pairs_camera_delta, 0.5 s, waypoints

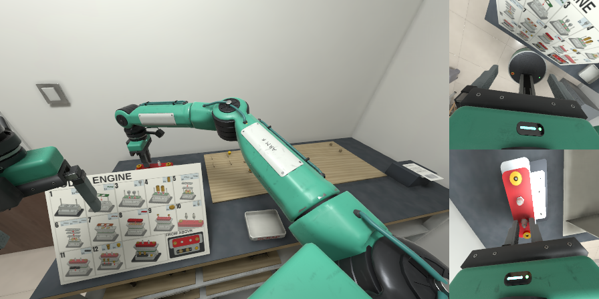R -333 55 647, 0 84 55, 12 55 -83, 23. L -294 120 253, 0 84 55, 85 -29 45, 110. Base. Head -32 33. Camera 557, 0 -84 -55

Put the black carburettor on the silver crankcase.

R: position x=+56 y=-50 z=+4 rotation rx=+0.1 ry=-0.7 rz=+1.1 grip=+43 | L: position x=+0 y=+0 z=-1 | base forward=+0 left=+0 turn_left=+0.0
